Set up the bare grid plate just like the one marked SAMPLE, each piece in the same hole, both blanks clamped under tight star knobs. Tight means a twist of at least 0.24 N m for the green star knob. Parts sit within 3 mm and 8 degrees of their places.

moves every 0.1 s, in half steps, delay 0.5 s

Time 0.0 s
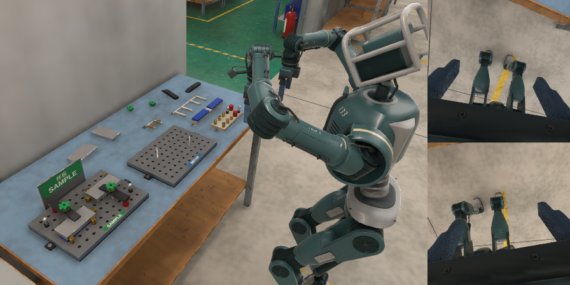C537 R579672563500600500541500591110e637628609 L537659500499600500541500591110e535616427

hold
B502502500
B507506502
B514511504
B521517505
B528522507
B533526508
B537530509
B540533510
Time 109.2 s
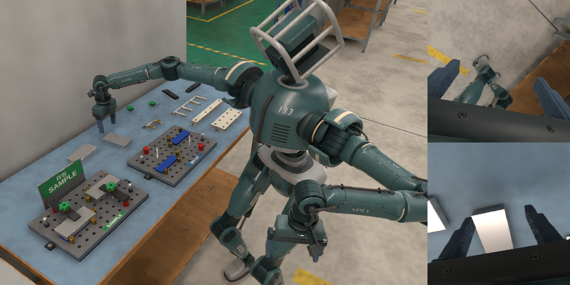C537 R388726568500600499539501592075e460656581 L555692380500600500400500509110e629643383

R509514495499500498500
hold
hold
hold
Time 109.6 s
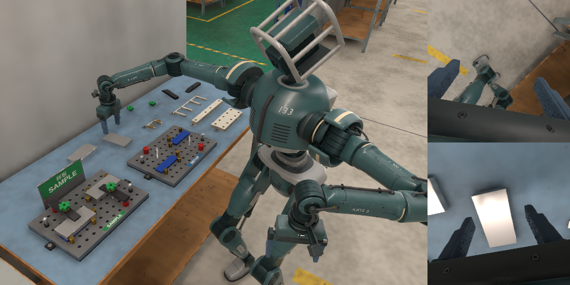C537 R395725562500600500539500592075e463654587 L556692380500600500400500509110e629643383

R508506493
R516514486
R523518481
R525520481
R515524488
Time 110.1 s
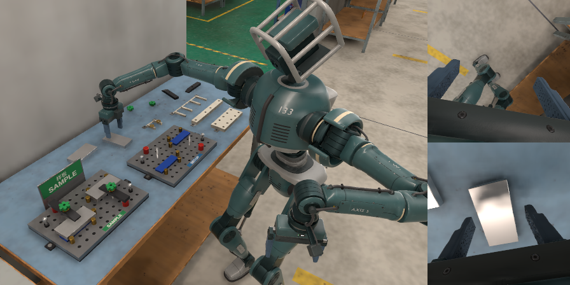C537 R397727561501600499540500592075e464655588 L556691380500600500400500509110e629643383

R505526496
R500522500
R500514500
R500508500
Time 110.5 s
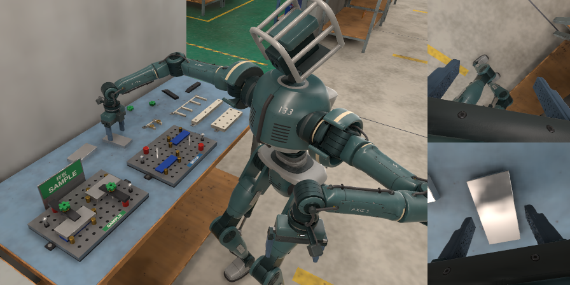C537 R400730558501600499539500592075e465655589 L556692380500600500400500509110e629643383

R500506500
hold
hold
hold
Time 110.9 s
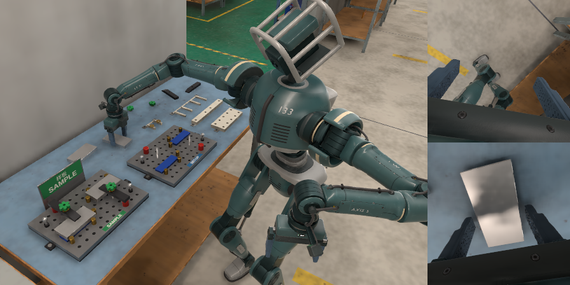C537 R402735556501600499540500592075e465656589 L556692380500600500400500509110e629643383

R500500500500500500460
R500500500500500500460
R500500500500500500460
R500500500500500500460
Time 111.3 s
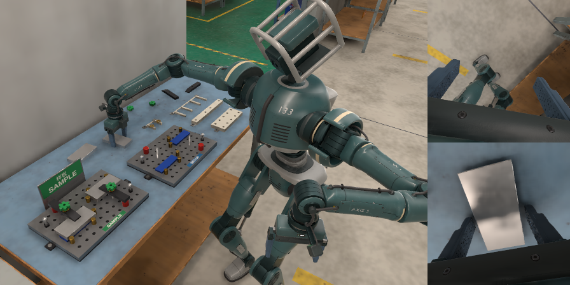C537 R402736556501600499540500592075e465657589 L556692380500600500400500509110e629643383

R500500500500500500490
R500500500500500500490
R500494500500500500490
R500486500
R504464494500506500500
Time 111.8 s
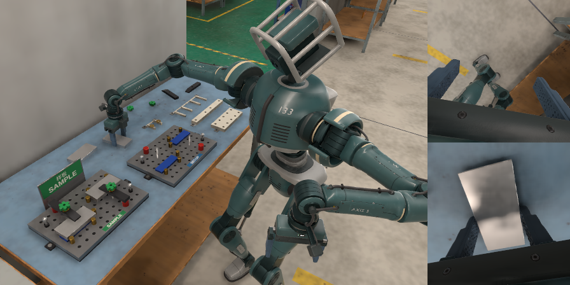C537 R402736556501600499540500592060e465657589 L556692380500600500400500509110e629643383

R518438485500516500500
R533426473500530500500
R552432462500544500500
R564444452500556500500
R570454447500562500500
R574462444499562498500
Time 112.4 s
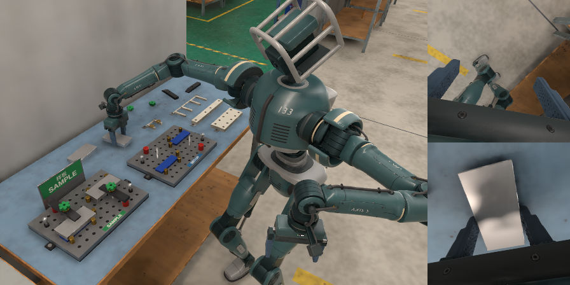C537 R403733556501600499541500591060e465656590 L555691380500600500400500509110e629643383

R572468445499562498500
R572474445499564498500
R574480444499564498500
R574484444499564498500
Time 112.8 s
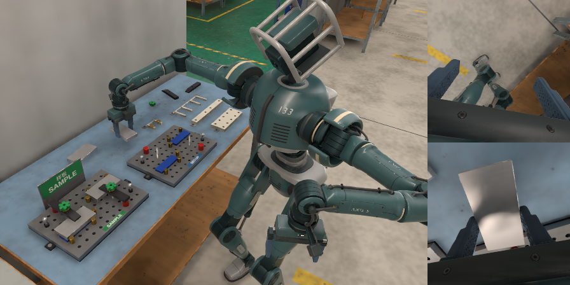C537 R413719548500600499567500574060e470653595 L555691380500600500400500509110e629643383

R573488442499564498500
R573494442501564497500
R574500444502564499500e479494476 Le501500502
R569510448500560500500
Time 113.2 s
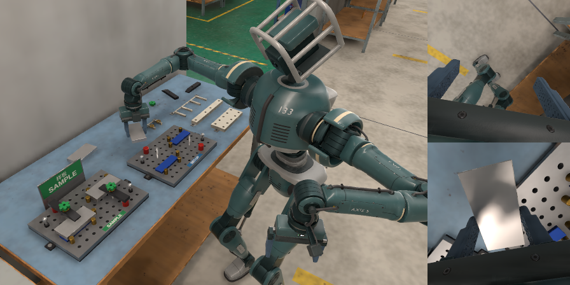C537 R429712536500600499594500534060e472652598 L555691380500600500400500509110e629643383

R559522456500554500500
R542528470499538498500
R518520485
R505510496499504498500
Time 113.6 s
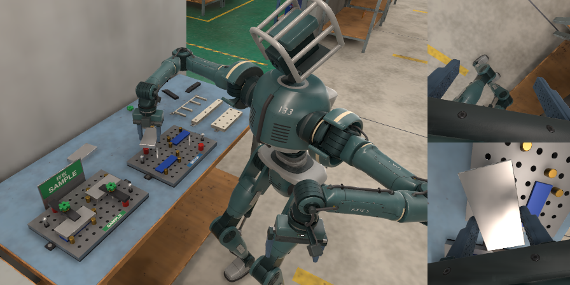C537 R445710524501600499599499486060e470652595 L556691380500600500400500509110e629643383

hold
hold
hold
R498516501
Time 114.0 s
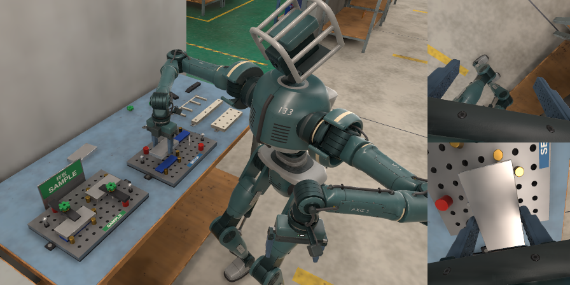C537 R457714515500600500587499450060e465652589 L555692380500600500400500509110e629643383

R499534503501500502500
R499538503
R500532500
R500518500
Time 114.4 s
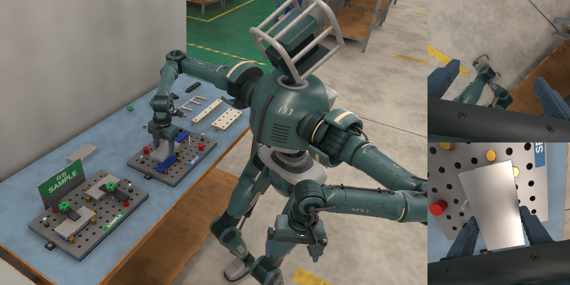C537 R458715514501600499586499449060e465652589 L555692380500600500400500509110e629643383

hold
hold
hold
R500500500
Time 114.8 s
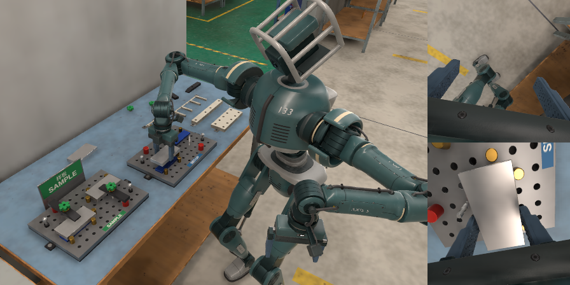C537 R458722515501600499586499449060e465654588 L555692380500600500400500509110e629643383

R497502499
R497504499
R500506500
R501508502
R500508500
R500506500
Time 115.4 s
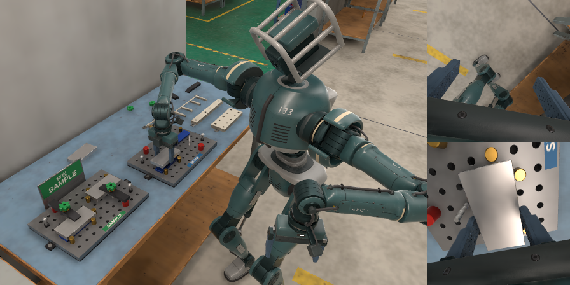C537 R458724515500600499586499449060e464654588 L555692380500600500400500509110e629643383

R500506500
R500506500
R500506500
R504502501
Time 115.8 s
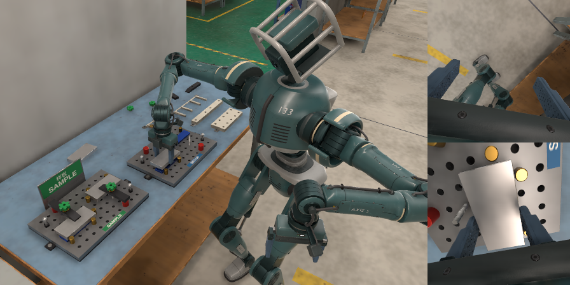C537 R458726515501600499586499449060e464655588 L556692380500600500400500509110e629643383

R507500502
hold
R501502502
hold
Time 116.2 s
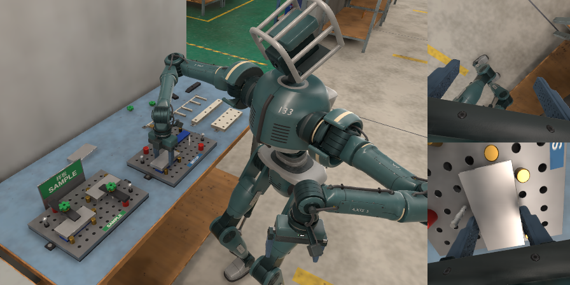C537 R457728515501600499586499449060e464655588 L556692380500600500400500509110e629643383

hold
R500502500500498500511
R500498500
R500486500
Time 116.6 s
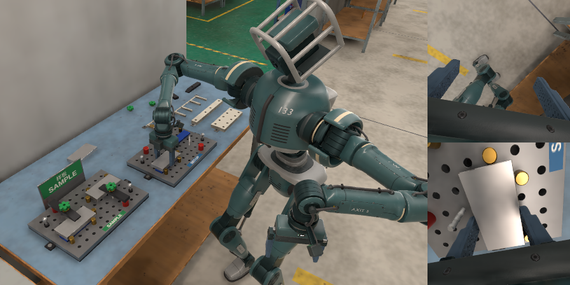C537 R458728515500600499586499449060e464655588 L556692380500600500400500509110e629643383

R500472500
R500456500
R502444499
R502450499
R500462500
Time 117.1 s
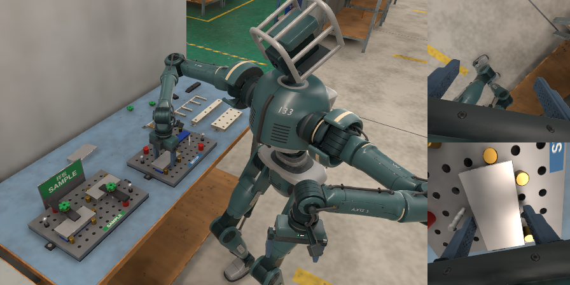C537 R458728515500600499586499449071e464655588 L555692380500600500400500509110e629643383

R500480500
hold
hold
hold
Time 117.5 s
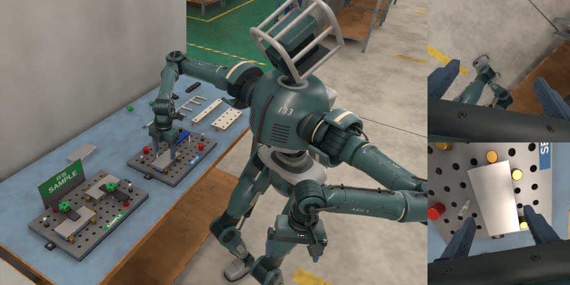C537 R458718515500600499586500449071e465654589 L556692380500600500400500509110e629643383

hold
B504501504
B516504515
B531508530
B543511541
B549512546
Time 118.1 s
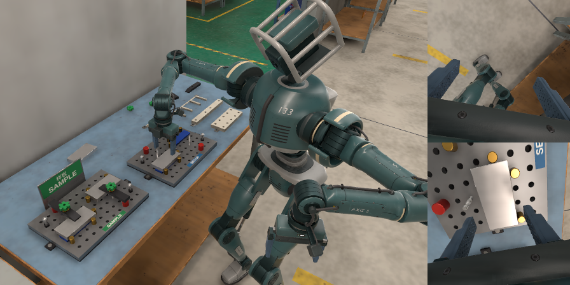C537 R458714515500600499586500449071e465653590 L556692380500600500400500509110e629643383

B547511545
B537509536
B522506522
hold
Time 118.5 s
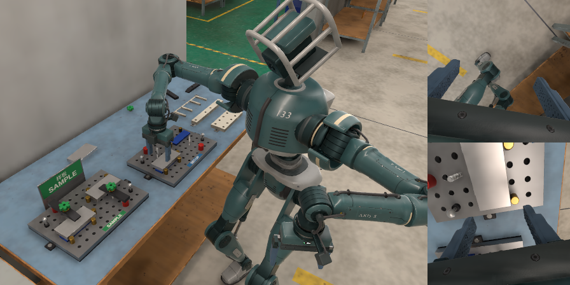C537 R453714500500600499589499455071e458653579 L558691372500600500400500503110e631643380

hold
hold
hold
hold
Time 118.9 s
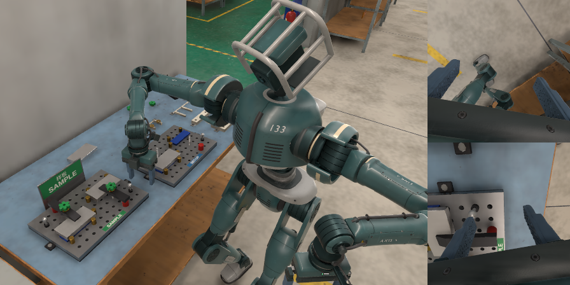C537 R443714469501600500594499466071e437653547 L563692355500600500400500491110e635643372

hold
hold
R500490500500500500503
R495480504
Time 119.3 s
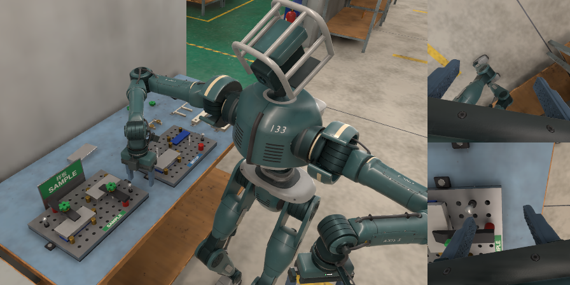C537 R443714469500600499594499467071e436653544 L564691355500600500400500491110e636643372

R475474524
R448476546500502500500
R430484561
R425496569500502500500
R423504570502502499500
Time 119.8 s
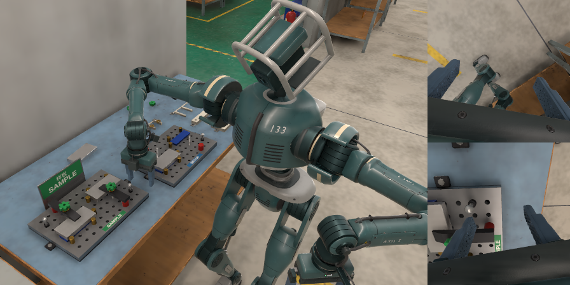C537 R443713469500600499594500467074e436653544 L564692355500600500400500491110e636643372

R421508570502502499500
R419510571500502500500
R421512570
R422514568501502502500
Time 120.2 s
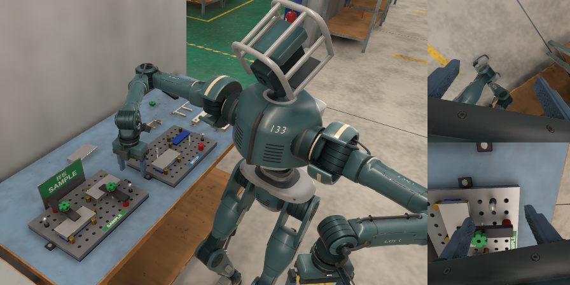C537 R433709478500600499594499466074e441652553 L564691355500600500400500491110e636643372

R422516568501504502500
R422518568
R421518570500502500500
R423522570
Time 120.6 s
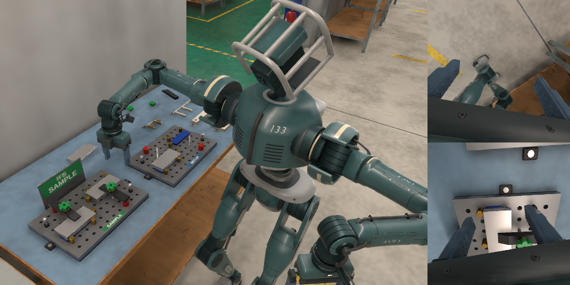C537 R415710493501600499593499464074e447651561 L564692355500600500400500491110e636643372

R424524567501502502500
R425526565503504501500
R425530563
R433540556
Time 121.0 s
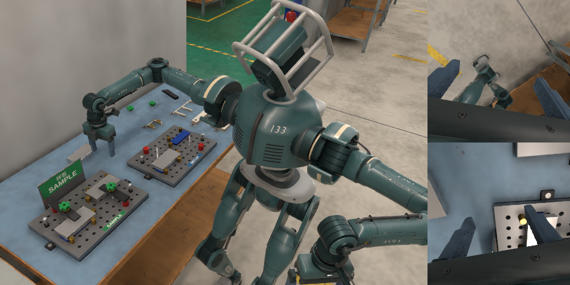C537 R398714508501600499593499463074e449651563 L564692355500600500400500491110e636643372

R445544547
R469532526501502502500
R489516506
hold
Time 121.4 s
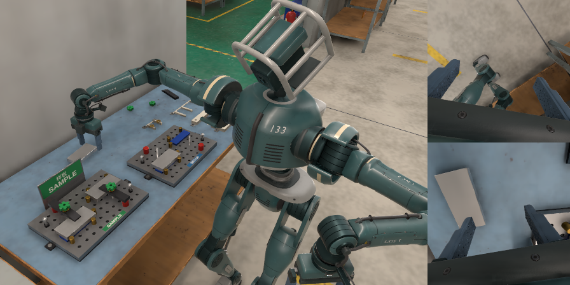C537 R381719524501600499592499461074e446651559 L564691355500600500400500491110e636643372

R501502497
hold
hold
hold
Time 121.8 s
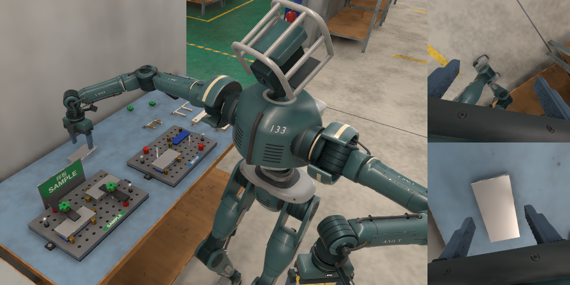C537 R370727534501600500592499460074e440654552 L563691355500600500400500491110e636643372

hold
hold
hold
hold
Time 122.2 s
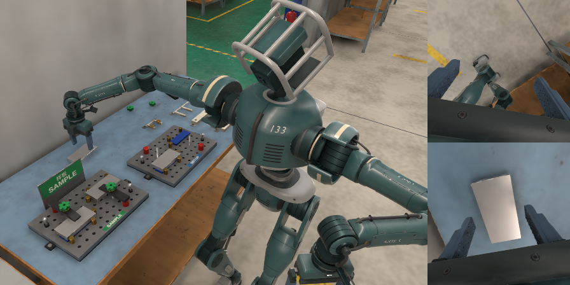C537 R370727533501600500592499460074e440654552 L564692355500600500400500491110e636643372

R501508502
R499518504
R499530503
R499536498
R499530498
R500522500
R501514502
R500508500
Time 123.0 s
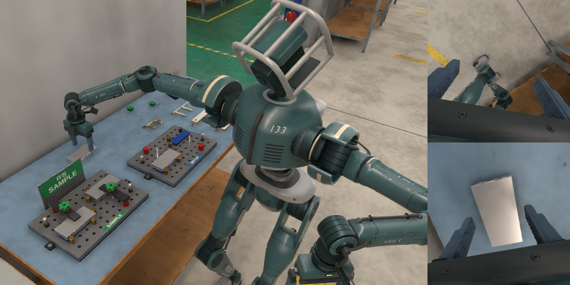C537 R370730534501600500591499459074e440655551 L564692355500600500400500491110e636643372

hold
hold
R500500500
hold
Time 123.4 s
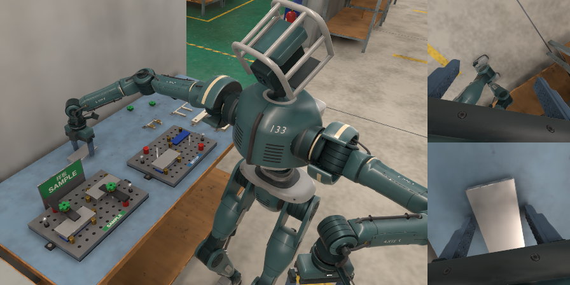C537 R370736534501600500591499460074e439657549 L564692355500600500400500491110e636643372

R500500500500500500460
R500500500500500500460
R500500500500500500460
R500500500500500500460
R500500500500500500490
R500500500500500500490
R500498500500500500490
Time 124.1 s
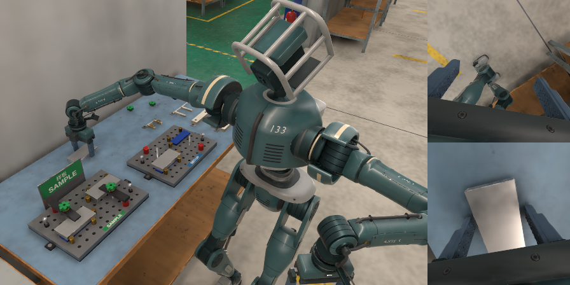C537 R370737534501600500591499460073e439657549 L564692355500600500400500491110e636643372

R500482500
R502466499
R516458497
R530458496
R534466494
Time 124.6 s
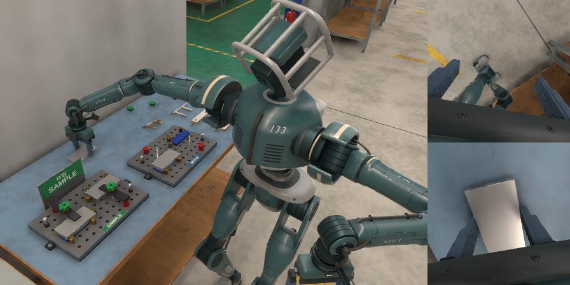C537 R370737534501600500591499460060e439657549 L564692355500600500400500491110e636643372

R530476496
R518488496
R506494498
hold
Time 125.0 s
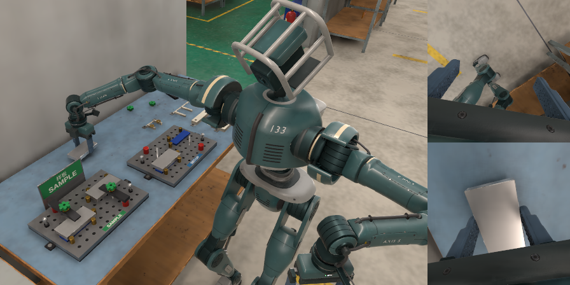C537 R372730533501600500591500460060e440655552 L564692355500600500400500491110e636643372

hold
B499500499
B491498493
B477496483
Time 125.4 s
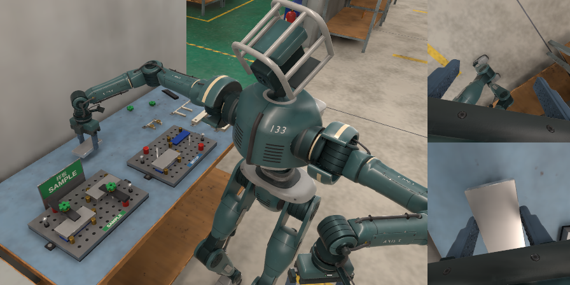C537 R377726533501600500591500460060e445652558 L564691355500600500400500491110e636643372

B463494472
B452493465
B446493460
B447493460
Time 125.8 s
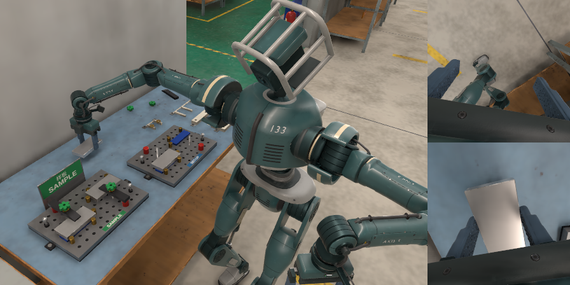C537 R378726533501600500591499459060e445652559 L563692355500600500400500491110e636643372

B453493464
B463494472
B477496483
B491498493
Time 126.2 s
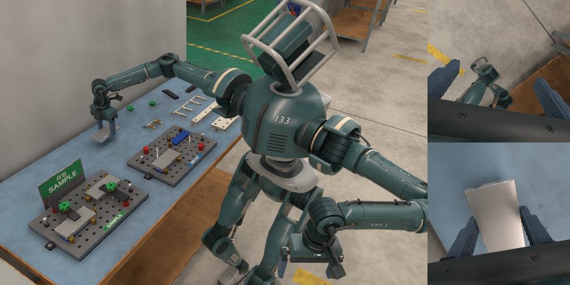C537 R392726564501600500587499451060e459652579 L561692370500600500400500500110e635643378

B492495492
B481487482
B467479470
B457474461
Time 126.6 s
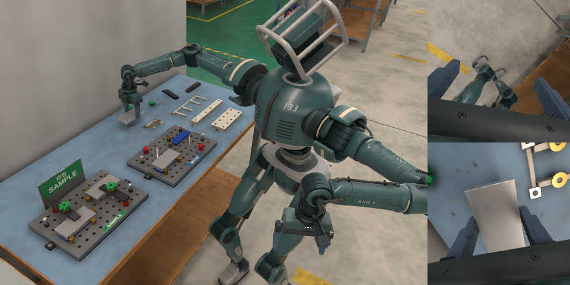C537 R412726597500600499582499443060e482652607 L561691387500600500400500510110e635643388

B453473458
B454473459
B461476465
B470482473
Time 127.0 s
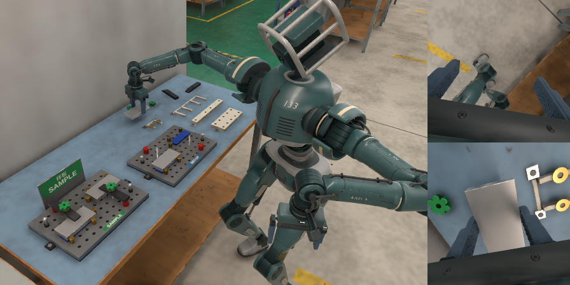C537 R418726609501600500580499440060e488652616 L558692393500600501401500514110e633643392

B483490484
hold
hold
hold
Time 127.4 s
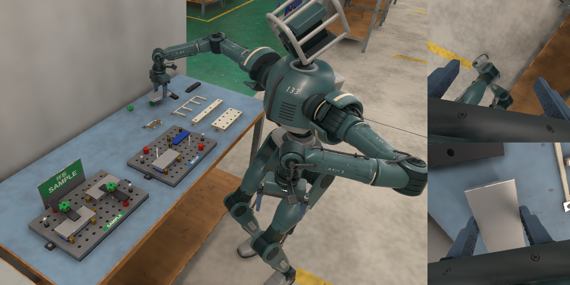C537 R441726651500600500571499430060e510652648 L553691419500600500403500526110e626643407

hold
hold
hold
hold
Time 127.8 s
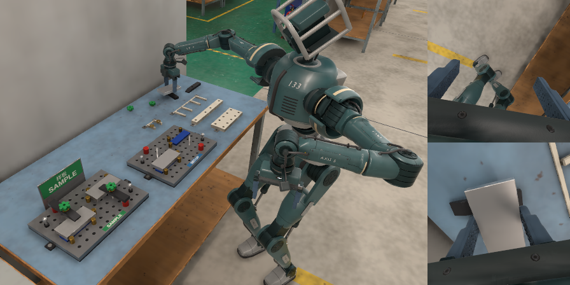C537 R449726664500600499568499427060e522652661 L551691427500600500405500530110e624643415

R500488500
R502476495
R508464469500498500500
R513458442500496500500
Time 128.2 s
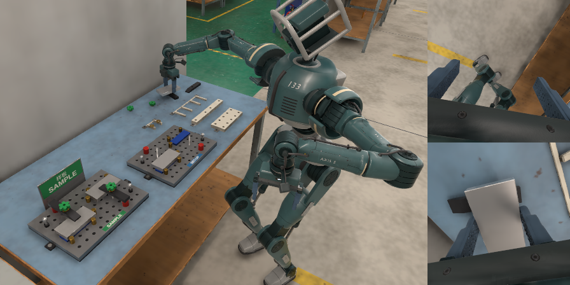C537 R449726663501600500569499427060e521652661 L551691427500600500405500530110e624643414

R518460419500494500500
R520470408500492500500
R523476403500492500500
R522480401497492499500
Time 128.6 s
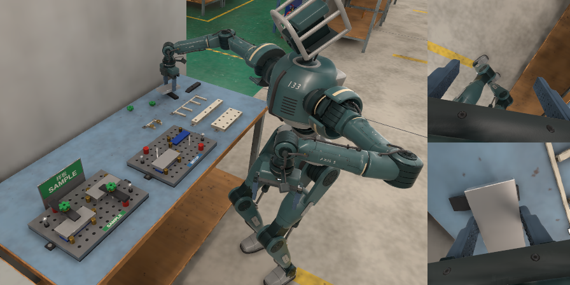C537 R449723662501600500569499427060e522652661 L551691427500600500405500530110e624643414

R522482401497492499500
R522484401500492500500
R522486401500494500500
R522488401497494499500
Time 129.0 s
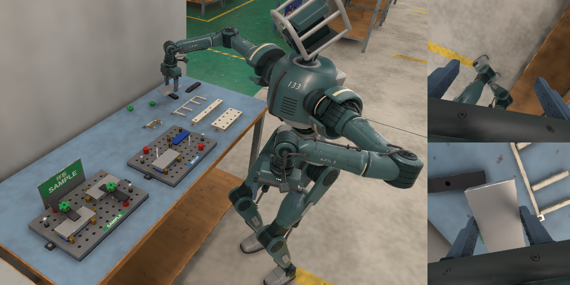C537 R453715644500600501572500431060e525650663 L551692427500600500405500530110e624643414

R522488401497492499500
R522490401500492500500
R523492398500492500500
R523494398500492500500e449506465
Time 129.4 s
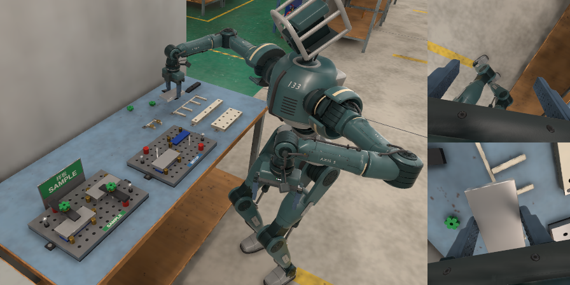C537 R458712622500600500576500435060e522651661 L551691427500600500405500530110e624643414

R524496400500492500500
R522496401498492501500
R522502401497492499500
R523506403500492500500
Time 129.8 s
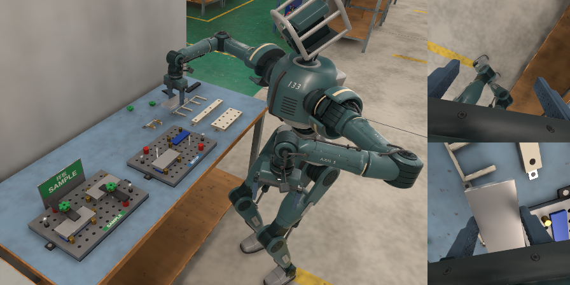C537 R463710600501600500580500440060e514653657 L551691427500600500405500530110e624643414

R520516412500494500500
R517526428498494501500
R511524458
R504514486
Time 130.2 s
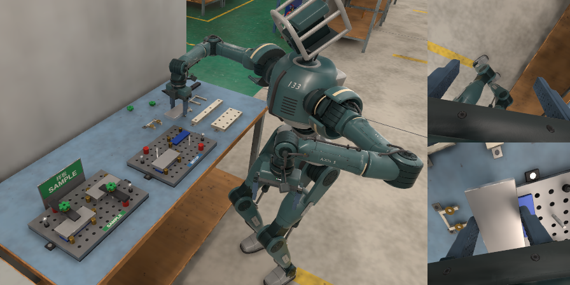C537 R468710578501600500583499444060e503655647 L551691427500600500405500530110e624643414

hold
R499500503
hold
hold
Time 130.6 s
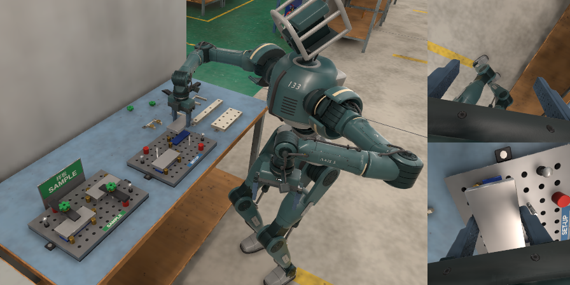C537 R472714561501600500586499449060e493659634 L551692427500600500405500530110e624643414

hold
hold
hold
R499498498
hold
